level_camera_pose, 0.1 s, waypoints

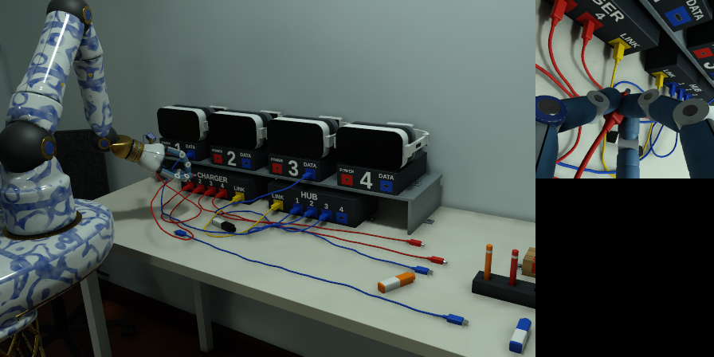R -257 483 1480, 77 54 35, 60 -44 -67, 3, tips 0 -12 145, 3 2 141, -9 9 145. Base. Camera 612, -2 33 94, 100 6 0
R436621620577554535560456433003t500500500i500500500m500500500 B500500500

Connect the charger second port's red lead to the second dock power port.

R438619626570554547571457444000t500512494i493496495m514487490 B500501500
